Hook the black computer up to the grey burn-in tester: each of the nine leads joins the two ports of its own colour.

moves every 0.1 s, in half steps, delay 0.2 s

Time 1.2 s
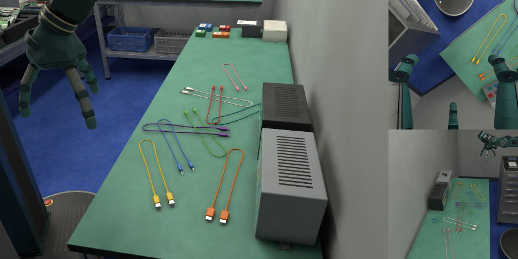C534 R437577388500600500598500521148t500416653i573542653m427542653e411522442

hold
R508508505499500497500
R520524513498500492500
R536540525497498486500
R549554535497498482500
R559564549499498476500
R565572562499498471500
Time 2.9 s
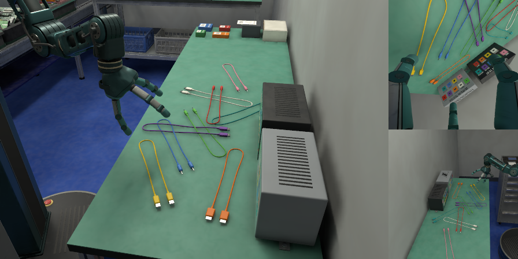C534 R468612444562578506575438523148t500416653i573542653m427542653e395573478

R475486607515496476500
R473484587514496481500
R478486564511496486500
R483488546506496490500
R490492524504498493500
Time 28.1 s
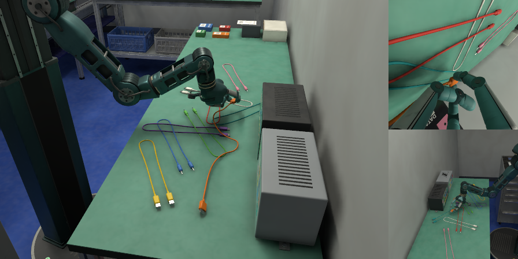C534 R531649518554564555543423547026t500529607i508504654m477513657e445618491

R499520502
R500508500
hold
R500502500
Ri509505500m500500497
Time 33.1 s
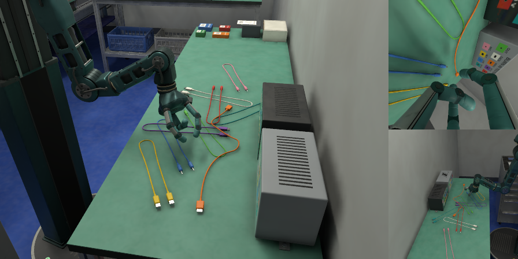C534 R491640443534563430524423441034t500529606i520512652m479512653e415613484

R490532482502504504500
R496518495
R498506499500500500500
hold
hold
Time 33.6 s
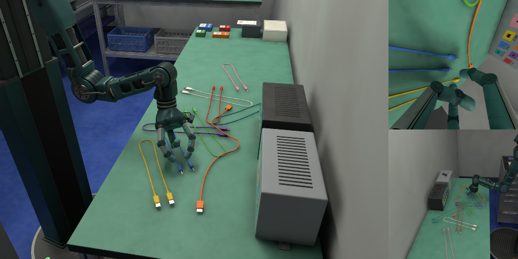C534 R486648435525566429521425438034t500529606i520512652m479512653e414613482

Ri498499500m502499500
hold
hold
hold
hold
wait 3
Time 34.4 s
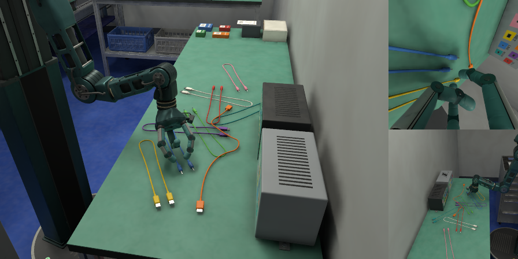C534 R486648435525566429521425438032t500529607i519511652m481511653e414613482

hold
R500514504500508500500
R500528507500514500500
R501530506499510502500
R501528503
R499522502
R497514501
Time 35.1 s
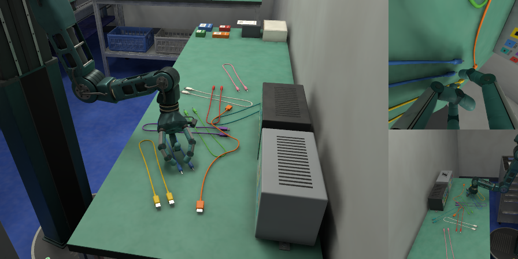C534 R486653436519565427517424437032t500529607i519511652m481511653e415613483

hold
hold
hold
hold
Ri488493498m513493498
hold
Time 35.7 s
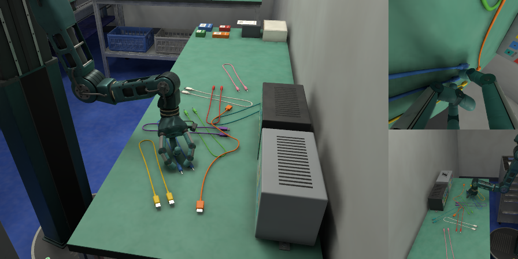C534 R486656436519565427517424437032t500529606i519511652m481511653e415613483

Ri487493498m513492497
Ri488493497m512493496
Ri486492495m516491493
Ri484491493
hold
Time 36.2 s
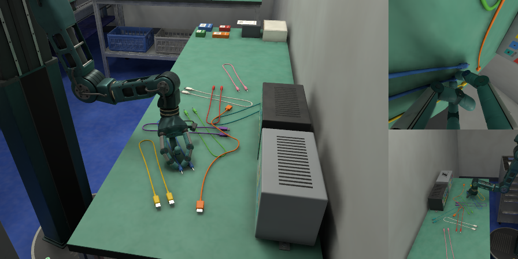C534 R486656436519565427517424437020t500529606i511506653m488507653e415613483

Rt500500499
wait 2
R500484496
R504460493
R515438484501494498500
R521428473500486500500
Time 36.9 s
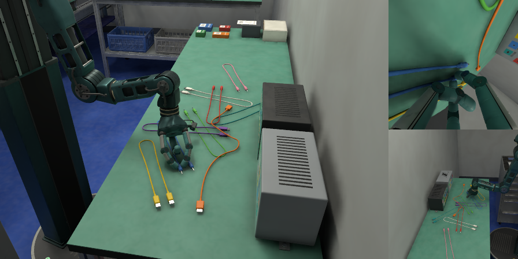C534 R486653436519565427517424437020t500529605i511506655m489507654e416613483

R535436456498466499500
R544454441498446499500
R547472433498438499500
R547484433497436501500
R547492433497434498500
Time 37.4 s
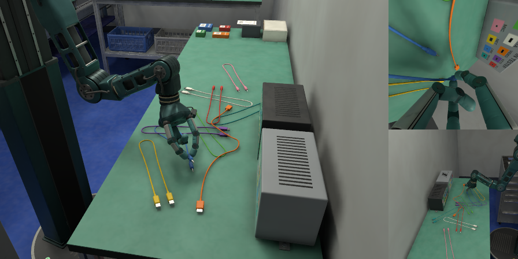C534 R496637425541565436535424445020t500529606i511506655m489507654e422610475

R550496432497434498500
R553498431498434499500
R557500432498438499500
R559500440499454497500
R560500453500472500500
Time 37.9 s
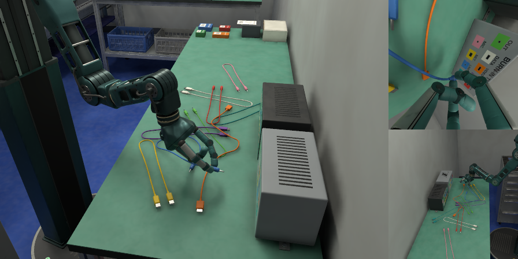C534 R510636407572563471559423476020t500529605i511506655m489507654e431601457

R552498474500488500500
R540498490
R520500498
hold
hold
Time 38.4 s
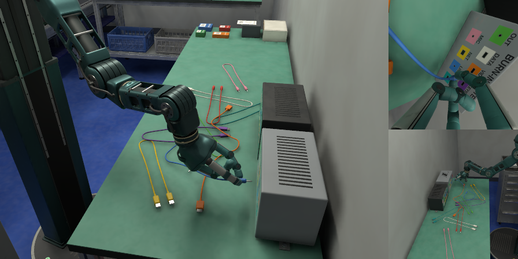C534 R523636398577563485561422487020t500529606i511506655m489507654e440590448

hold
R500512500e500508500
R500528500e500524500
R500538500e500538500
R500540500e500542500
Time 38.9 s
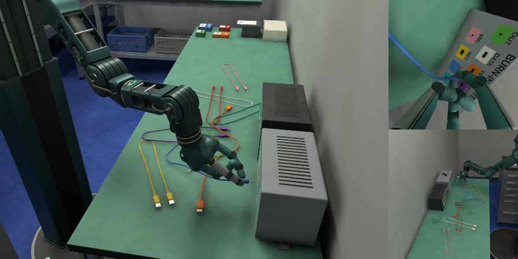C534 R524638398576563485561422487020t500529605i511506655m489507654e441592448

R500532500e500536500
R500516500e500520500
Re500506500
hold
hold
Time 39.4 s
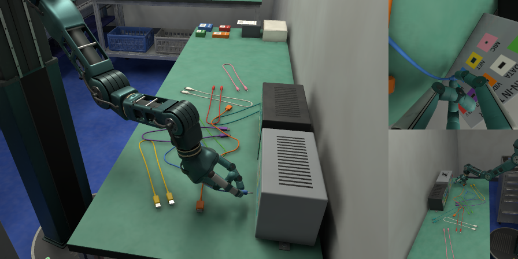C534 R524645398576563485561422487020t500529606i511506655m489507654e441599448

hold
R507502497500496507500
R512500496501494513500
R514496497501496510500
R510498499
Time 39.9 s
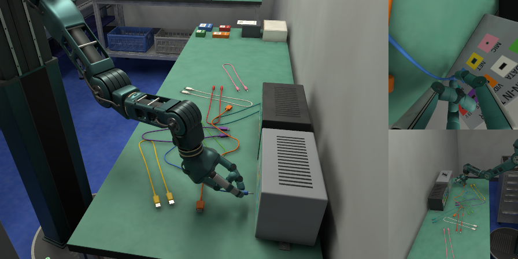C534 R525645397574566487565425488020t500529605i511506655m489507654e444595446

R508500498
R508500498
R510498499
R510500499
R510500499
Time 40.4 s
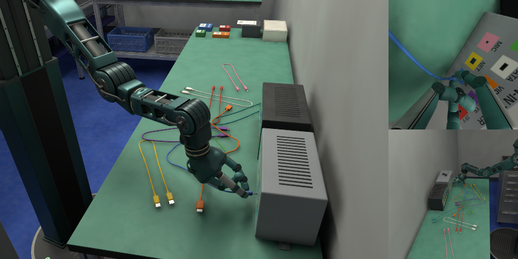C534 R528645397573568487567426489020t500529606i511506655m489506654e447591445

hold
hold
hold
R513502499
R518502497
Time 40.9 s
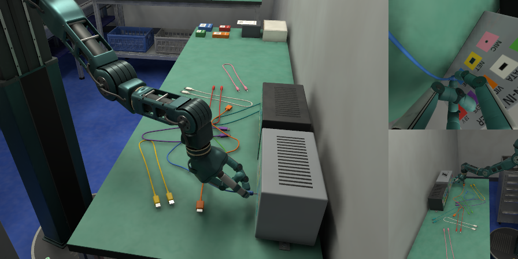C534 R528645397572568487567426489019t500529605i511506655m489506654e447591444

R522500495
R524500496
R529500495
R532500494t500500499
hold
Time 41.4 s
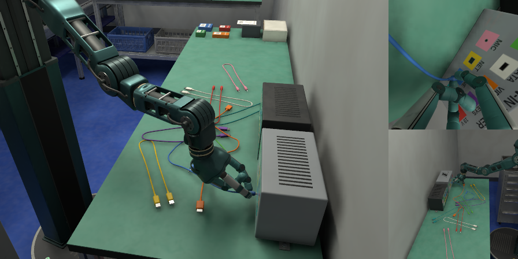C534 R530645397572568487567427488019t500529606i510506654m489506654e450586443

R521502497
R514502497t500500501
R508502498
R507502500
hold
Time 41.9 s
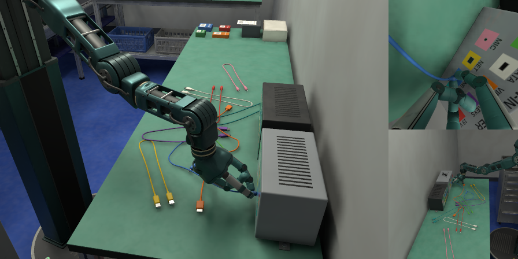C534 R531645396572568487567427489019t500529605i511506655m489506654e451585442

hold
Rt500501501i503502500m497502500
Rt500500499i510506500m490506499
Ri510506499
Rt500500499i511506500m490506499
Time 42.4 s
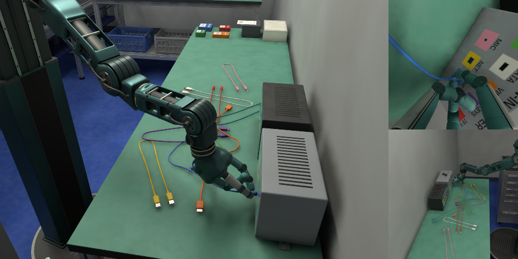C534 R531645397573567487566426489024t500529606i514508655m487508653e450586443

Ri502501499m496502500
Rt500500501i499500500m501500500
Ri496498500
Rt500500501i498499499m503498500
hold
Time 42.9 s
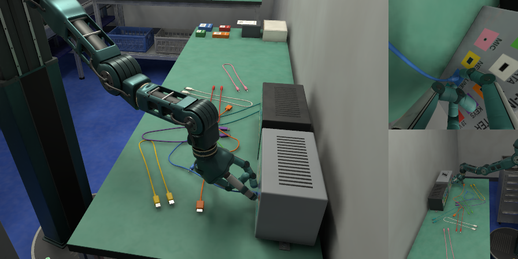C534 R532645397573567487566426489033t500529606i519511654m480512653e450586443

Rm501500500
hold
hold
R483490508
R466482521
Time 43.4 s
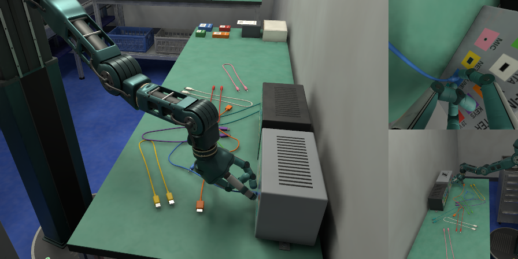C534 R532645396573567487567426489031t500530606i518510653m482511653e450586443

R459480547502496501500
R464480576500490500500
R478488602500478500500
R493496621502466501500
R504498625502458501500
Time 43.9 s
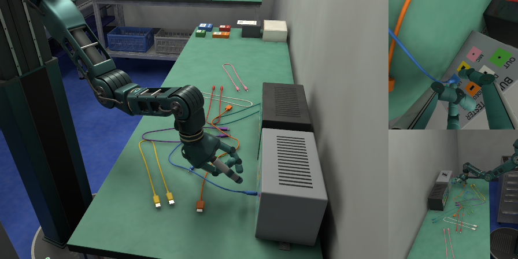C534 R523640412573568493568426494031t500529606i518510653m482511653e441603454

R507500625500456500500
R508500623500456500500
R507502625501454503500
R507500625501454503500
R508500623500454500500
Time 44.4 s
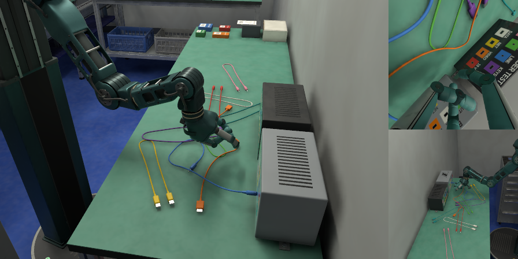C534 R524640448569569523565427522031t500529606i518510653m482511653e440609466

R510500622500454500500
R509502624500456500500
R509502624500456500500
R511504625502456501500
R512504623502458501500
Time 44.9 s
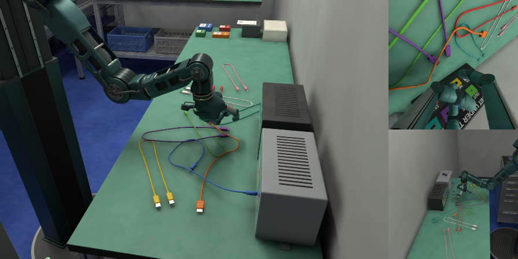C534 R526641483553569549550428548031t500530606i518510653m482511653e443609477

R510508622500462500500
R508516607500474500500
R504524583500484500500
R503526552
R501528524
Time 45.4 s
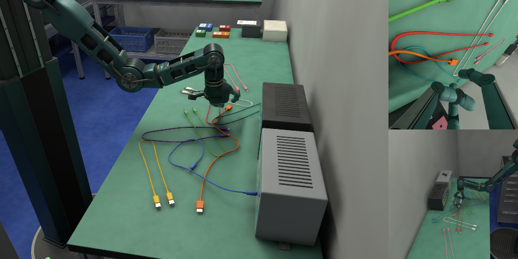C534 R528644512536570562535428560031t500530606i518510653m482511653e449606486

R499518509
R499506502
hold
hold
Ri506503500m495503500
hold
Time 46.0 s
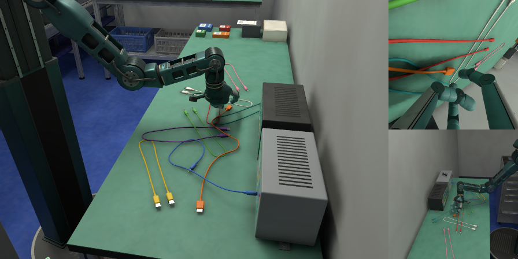C534 R528648517535569563534428560031t500529606i518510653m482511653e449606490

hold
hold
hold
hold
hold
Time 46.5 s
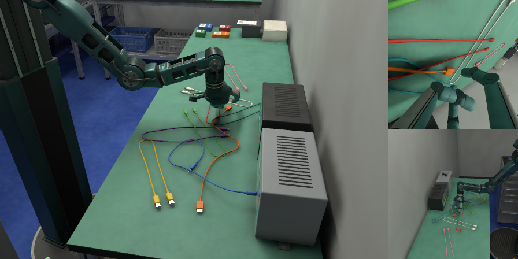C534 R528648517536569563534428560039t500529606i524514653m477513653e448606490

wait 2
R503514499500502500500
R504526498500506500500
R501530498
R501528498
R500522500
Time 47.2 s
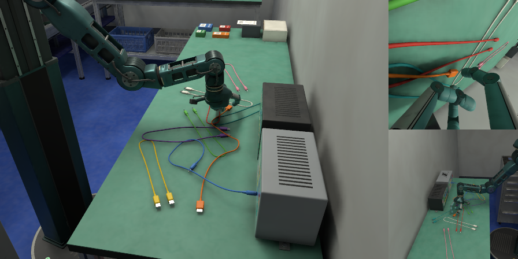C534 R529653517537569562536428559039t500529606i524514653m477513653e448606490

R500514500
hold
hold
hold
hold
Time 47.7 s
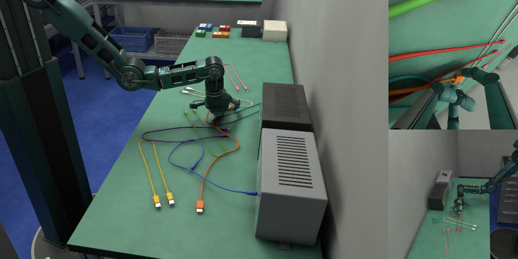C534 R529656517537570561536428560040t500530605i524514653m477513653e448606490

hold
Ri489493500m512493500
Ri490494501m511494501
Ri489494500m512493500
Ri489493498m510494498
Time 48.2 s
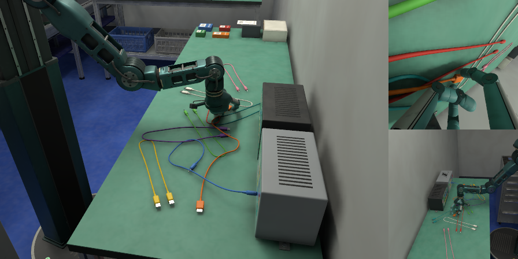C534 R529656517537570561536428560030t500530606i518510654m483510654e448606490

Ri486492497m515491495
Ri485491496m516491494
Ri485491495
hold
Ri485491493
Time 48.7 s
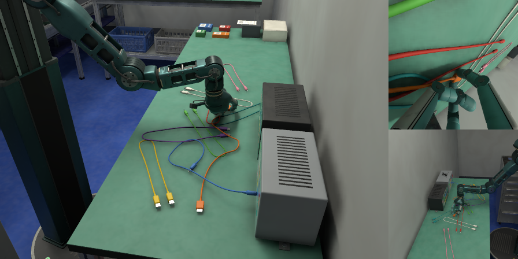C534 R529655517537569562535428560027t500530606i516509657m485509656e448606490

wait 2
R495500492
R489496484
R488496478
R486496477
R486496477
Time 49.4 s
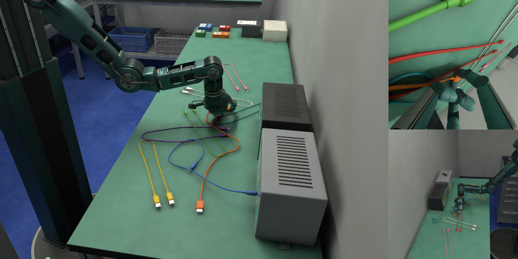C534 R527655515537570562536428560027t500530606i516509657m485509656e447607489

R488500481
R493500489
hold
R500500500
hold
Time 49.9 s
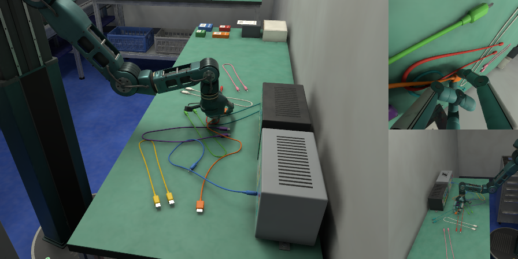C534 R525655510537569562536428559027t500530606i516509657m485509656e444609487

R500496500
R498480496
R499462487
R498450470500510500500
R499450452500524500500
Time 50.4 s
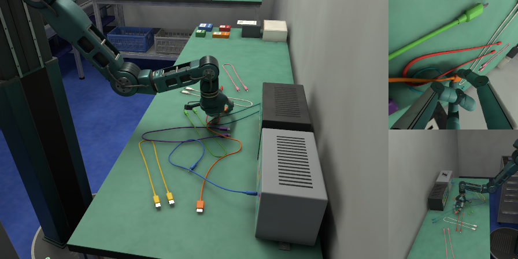C534 R524650509537570561536428560027t500530606i516509657m485509656e444609486

R500470443500542500500
R501488442500558500500
R501498442500564500500
R505500444500564500500
R508500446500566500500
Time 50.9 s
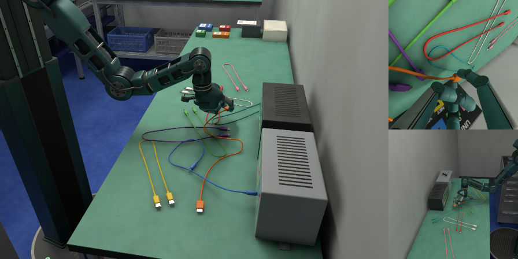C534 R525643493560570540557428539027t500529606i516509657m485509656e439612483

R510500447500566500500
R510500447500566500500
R515502446500562500500
R527504446500548500500
R537506452500532500500
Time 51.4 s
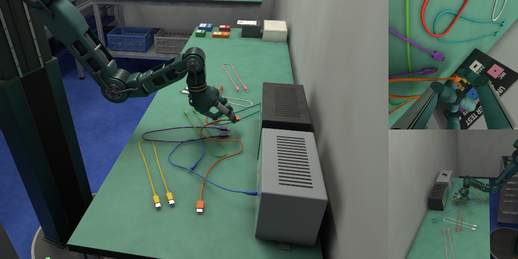C534 R528643479572570503570428503027t500529606i516509657m485509656e437614484

R539510468500516500500
R534508484
R519504493
hold
hold
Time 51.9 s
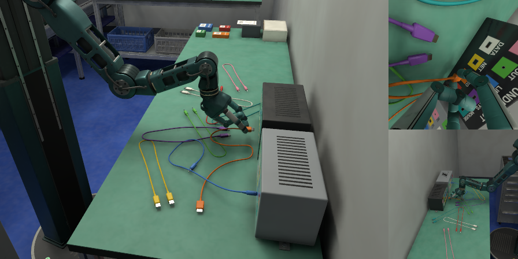C534 R537645469571570488569428489027t500530606i516509657m485509656e444608482

hold
hold
R508498498506498509500
R515494495512498515500
R515494495508498510500
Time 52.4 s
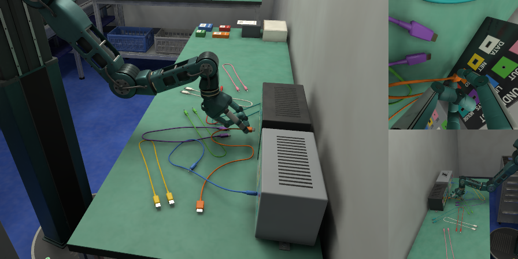C534 R537645469569571489570430488027t500530606i516509657m485509656e446607481

R509498496
R508500498
R508498498500500500500
R508500498
R510500499
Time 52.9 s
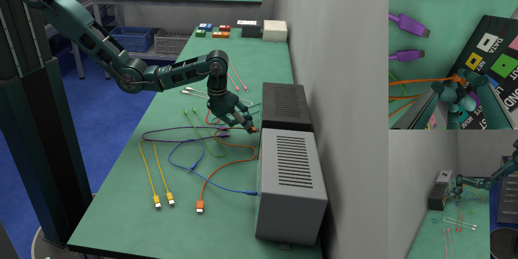C534 R540645468566575493574434486027t500529606i516509657m485509656e451603480

R508500498
hold
hold
hold
R511500497
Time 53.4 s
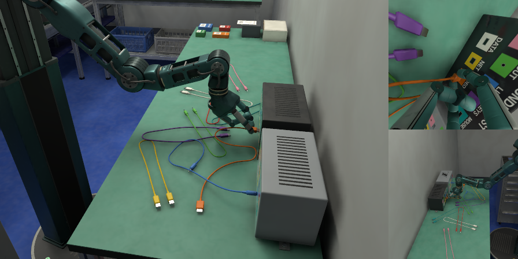C534 R541645468566575493574434486027t500530606i516509657m485509656e452602479

R515500498
R519500496
R524502496
R527502495
R528502496
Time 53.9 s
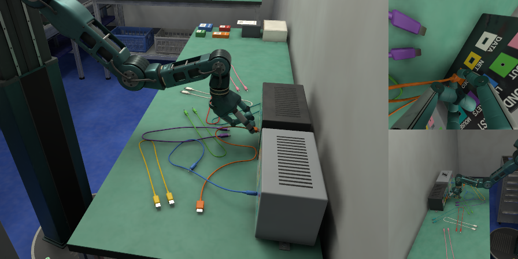C534 R542644468565575493574434486026t500530606i516509657m485508656e454600479

hold
hold
R511504497
R503504499
R503502499
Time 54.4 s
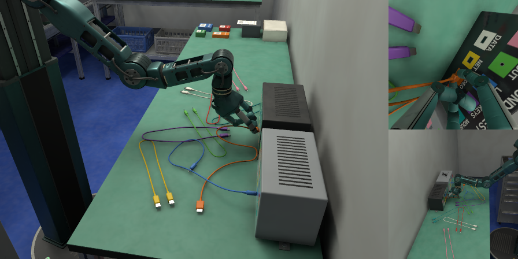C534 R543644468566575493574434486027t500529606i516509657m485509656e455599479

hold
hold
hold
Ri509505500m492505500
Ri512507500m487507500
